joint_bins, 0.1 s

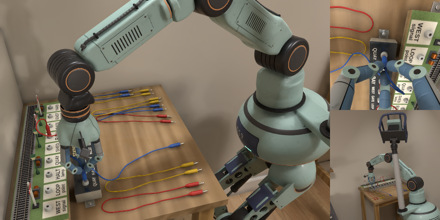R joints -16 39 66 -6 63 44, 588 166 90, 5 -3 -100, 91 -42 6, 7, tips 0 -11 147, 10 6 147, -11 6 147. Torso joints 193. Base. Camera 557 744 612, -24 -80 -55, -96 29 0

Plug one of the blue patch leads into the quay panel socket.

128 128 128 128 128 128 1 128 138 123 117 122 120 139 122 120 128 128 128 128
